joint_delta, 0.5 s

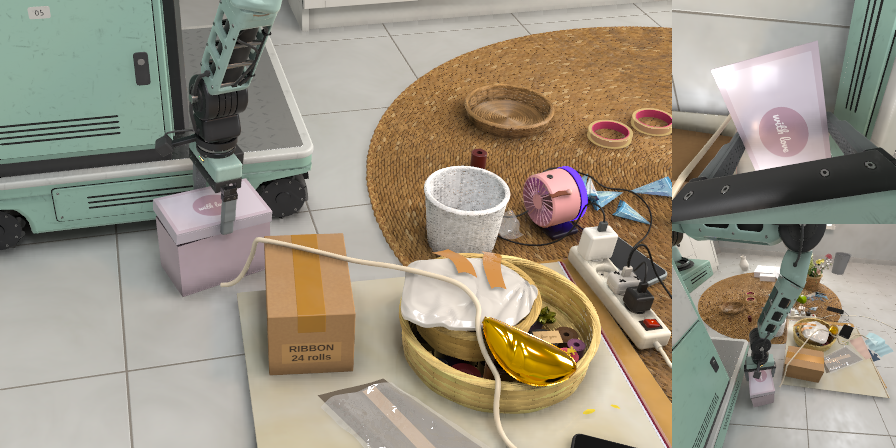R joints 90 83 -14 121 -22 -23 -88, 117 -388 129, -9 4 -99, -28 96 7, 104. Torso joints 237. Camera 6 -1734 1072, 19 79 -59, 97 -22 2

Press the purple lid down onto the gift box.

R541511509501487453479498
